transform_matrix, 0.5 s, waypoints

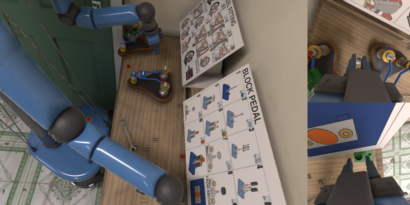R 575 -452 79, 21 0 -98, 0 -100 0, 41. L 499 208 128, 30 8 -95, 24 -97 -1, 19. Base. Camera 432 -544 865, 7 52 -85, 99 3 11
right matrix: 0.978 0.001 0.208 0.575 0.001 -1.000 -0.001 -0.452 0.208 0.001 -0.978 0.079; gripper: 0.041
left matrix: 0.925 0.239 0.296 0.499 0.225 -0.971 0.082 0.208 0.307 -0.009 -0.952 0.128; gripper: 0.019
base: 0.000 0.000 0.000

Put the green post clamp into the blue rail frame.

right matrix: 0.978 -0.002 0.209 0.575 -0.002 -1.000 0.003 -0.452 0.209 -0.003 -0.978 0.079
left matrix: 0.935 0.184 0.302 0.429 0.176 -0.983 0.053 0.095 0.306 0.004 -0.952 0.151; gripper: 0.016
